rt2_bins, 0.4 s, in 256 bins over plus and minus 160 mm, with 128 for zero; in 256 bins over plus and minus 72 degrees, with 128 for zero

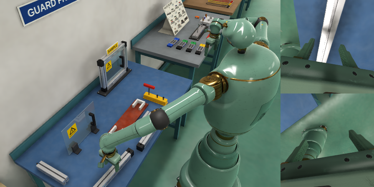R 403 -330 294, 0 0 -100, 0 -100 0, 110. L 271 727 80, 0 -1 -100, 98 19 0, 66. Base. Camera -346 1082 1201, 55 -51 -66, -68 -73 -1

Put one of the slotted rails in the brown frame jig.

0 128 128 128 128 128 128 0 129 129 94 129 128 128 102 128 128 128
